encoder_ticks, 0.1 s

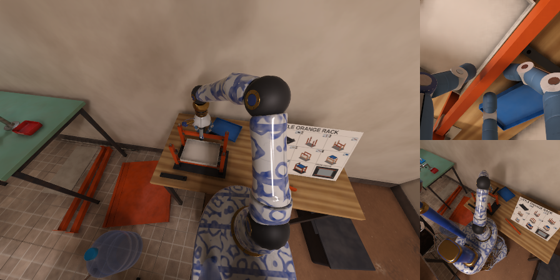R joints -8 36 28 94 -19 56 42, 496 228 943, -2 0 -100, 100 -1 -2, 36, tips 0 -26 147, 22 13 147, -22 13 147. Torso joints 540. Base. Camera 13 156 1555, 58 4 -81, 7 -100 0
1962,2460,2363,3116,1832,2680,2530,36,0,-26,147,22,13,147,-22,13,147,540,0,0,2048

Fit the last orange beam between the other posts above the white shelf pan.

1975,2430,2373,3093,1855,2734,2512,36,0,-26,147,22,14,146,-22,13,147,540,0,0,2048
